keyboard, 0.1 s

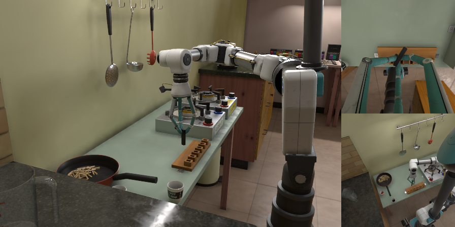R 55 454 1151, 6 100 -5, 80 -2 61, 11, tips 0 -10 199, 11 7 200, -11 7 200. Camera 1357, 0 31 95, 100 -1 0

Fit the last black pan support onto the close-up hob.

> a2 r2 w12 e4 z2
